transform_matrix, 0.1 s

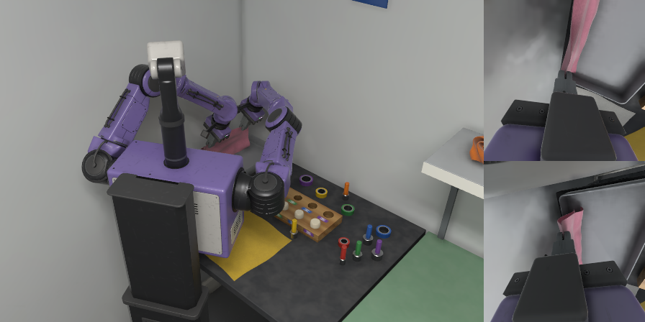R 698 0 118, 21 40 -89, -43 -78 -45, 2. L 541 86 120, 22 39 -89, -43 -79 -45, 2. Base. Camera -969 -493 1159, 79 24 -57, 28 -96 -2
right matrix: 0.879 -0.428 0.211 0.698 -0.477 -0.785 0.396 0.000 -0.004 -0.449 -0.894 0.118; gripper: 0.002
left matrix: 0.878 -0.426 0.217 0.541 -0.478 -0.786 0.392 0.086 0.003 -0.448 -0.894 0.120; gripper: 0.002
base: 0.000 0.000 0.000

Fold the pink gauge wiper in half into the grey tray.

right matrix: 0.879 -0.432 0.203 0.692 -0.477 -0.791 0.383 -0.010 -0.005 -0.433 -0.901 0.108; gripper: 0.000
left matrix: 0.878 -0.430 0.209 0.536 -0.478 -0.792 0.379 0.076 0.002 -0.433 -0.902 0.109; gripper: 0.000
